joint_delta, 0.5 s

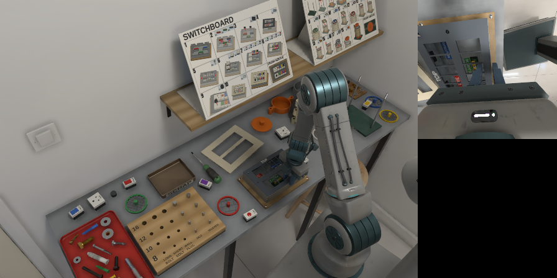R joints 20 34 -16 134 36 16 32, 356 -202 65, 1 0 -100, -98 18 -1, 22. Torso joints 552. Base. Camera 13 599 1182, 47 -49 -74, -72 -70 0

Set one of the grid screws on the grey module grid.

R499484473486475530495500 B500500500
